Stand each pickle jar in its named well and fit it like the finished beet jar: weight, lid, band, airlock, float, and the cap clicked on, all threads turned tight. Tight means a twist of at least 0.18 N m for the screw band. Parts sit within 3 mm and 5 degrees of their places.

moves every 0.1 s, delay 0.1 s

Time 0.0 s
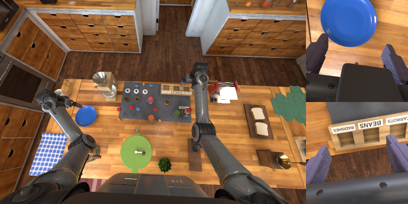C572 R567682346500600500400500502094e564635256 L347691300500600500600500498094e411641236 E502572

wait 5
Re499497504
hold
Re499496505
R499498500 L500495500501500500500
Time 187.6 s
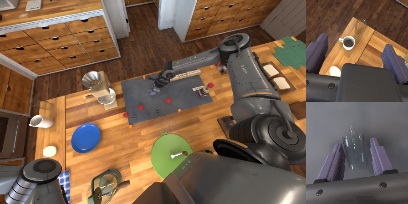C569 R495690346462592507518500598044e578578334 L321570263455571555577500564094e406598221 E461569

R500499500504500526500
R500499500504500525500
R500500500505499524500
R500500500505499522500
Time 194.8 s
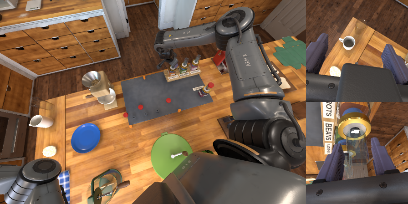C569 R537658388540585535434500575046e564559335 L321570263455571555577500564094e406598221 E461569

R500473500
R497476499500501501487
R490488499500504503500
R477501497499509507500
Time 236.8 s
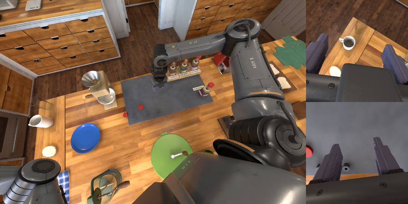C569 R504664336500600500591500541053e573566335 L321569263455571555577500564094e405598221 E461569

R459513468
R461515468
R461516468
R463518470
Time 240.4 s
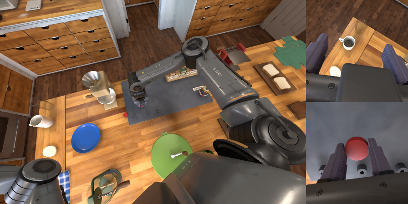C569 R478681316500600500591500541038e539579332 L321570263455570555577500564094e406598221 E461569

R534476531
R535479533
R535481534
R536482534e537484502
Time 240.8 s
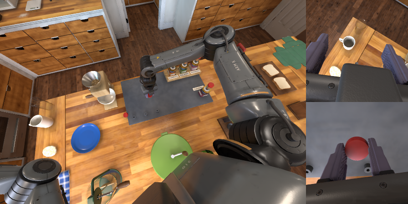C569 R495669333500600500591500541038e562570336 L321570263455570555577500564094e406598221 E461569

R536483534
R536483534
R537484534
R536483534
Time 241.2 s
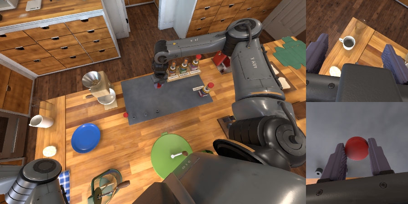C569 R509663346500600500591500541038e574566335 L321570263455570555577500564094e406598221 E461569

R536483534
R536483535
R536483534
R536483534e515487494
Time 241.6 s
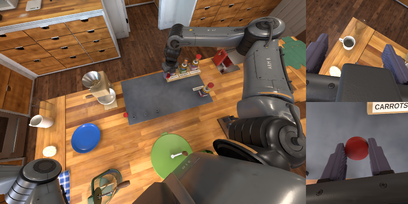C569 R525655361500600500591500541038e587564332 L321570263455570555577500564094e406598221 E461569

R536483534e511486495
R536483535e511491495
R536485534
R537485535
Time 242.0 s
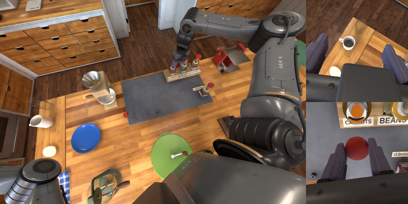C569 R544647378500600500591501541038e594558329 L321570263455571555577500564094e405598221 E461569

R535487535
R534492532
R527498525
R517505516
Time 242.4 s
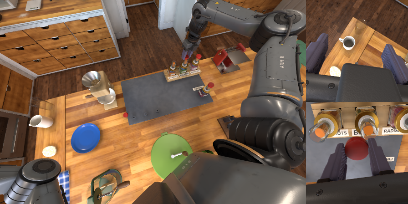C569 R557642391499600500591501541038e594558330 L321570263455570555577500564094e405598221 E461569

R508507508
hold
hold
hold
R501507499507500503500
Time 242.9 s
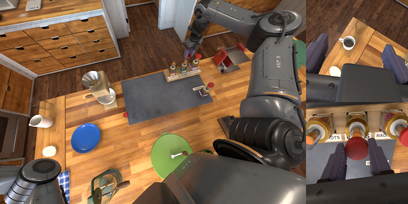C569 R561644394500600500591500541038e592558330 L321570263455571555577500564094e405598221 E461569

R501514498514500506500
R502513496515500507500
R500508498512500506500
R499505500507500504500
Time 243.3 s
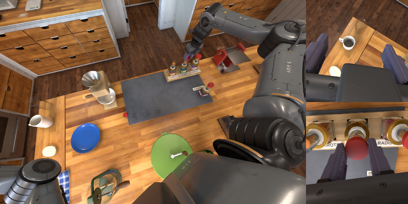C569 R561649393493599516591499541038e606562324 L321570263455571555577500564094e405598221 E461569

R499504501
R499503502
R499501502498500499500
R500502502493500497500
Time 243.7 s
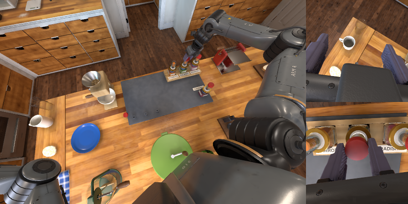C569 R561650394490597522591500541038e610564322 L321570263455570555577500564094e405598221 E461569

R500502502489500495500e469491517
R499502502488500494500
R499502501488500494500
R500504499492500496500
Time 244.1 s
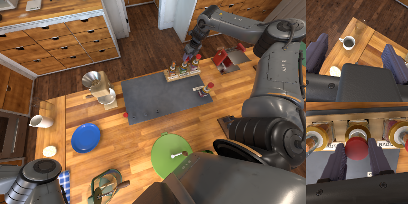C569 R560652395496600508591500541038e598561328 L321570263455570555577500564094e406598221 E461569

R500505498497500498500
hold
R501501499499500500500
R500501500
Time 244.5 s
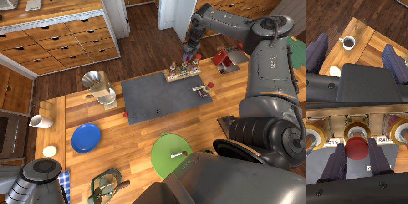C569 R560653394500600500591500541038e591562331 L321570263455571555577500564094e406598221 E461569

R500501500500500500500
hold
hold
R501503499
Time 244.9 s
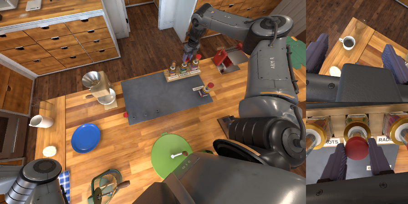C569 R560653394500600500591500541038e591562331 L321570263455570555577500564094e406598221 E461569

R502506498
R503508497
R503511496
R504513496
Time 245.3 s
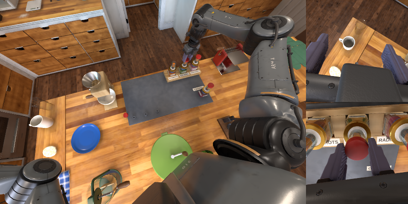C569 R561653394499600500591500541038e592562331 L321570264455570555577500564094e406598221 E461569

R504514496
R503510496
R502503497
R501498499
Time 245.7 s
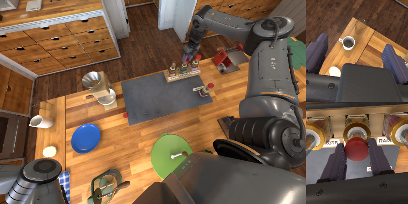C569 R561654394499600501591501541038e592562330 L321570263455570555577500564094e406598221 E461569

R499494501
R498494501
R499497500
hold
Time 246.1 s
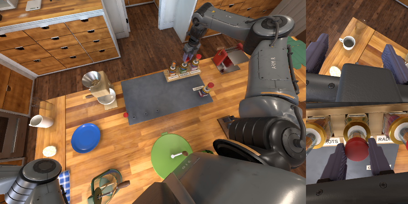C569 R561652394500600500591500541038e591562331 L321570263455570555577500564094e406598221 E461569

hold
hold
hold
hold
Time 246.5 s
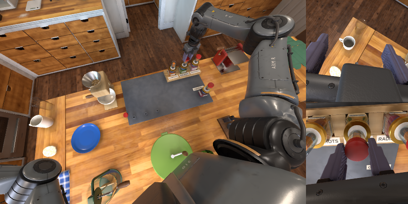C569 R560652394500600500591500541038e591561331 L321570263455571555577500564094e406598221 E461569

hold
hold
R500502500
R500503501
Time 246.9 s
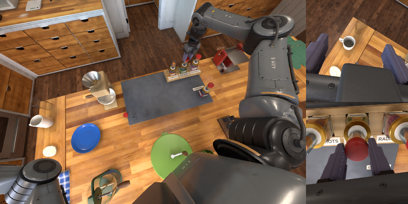C569 R560652394500600500591500541038e591561331 L321570263455571555577500564094e406598221 E461569

R500504501
R500504500500500500510
R501502500500500500509
hold
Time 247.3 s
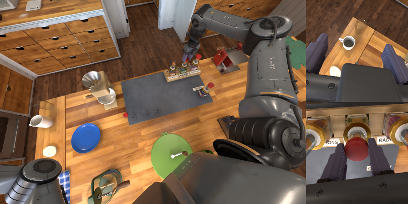C569 R560654394500600500591500541038e591562331 L321570263455571555577500564094e406598221 E461569

R500500500
hold
R500497500
R500492500
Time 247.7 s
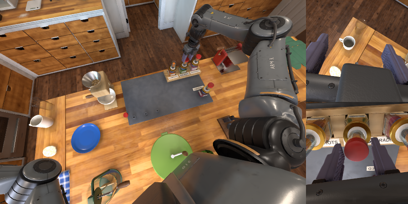C569 R560654394500600500591500541047e591562331 L321570263455571555577500564094e406598221 E461569

R500486500
R500482500
R500485500
R500490500
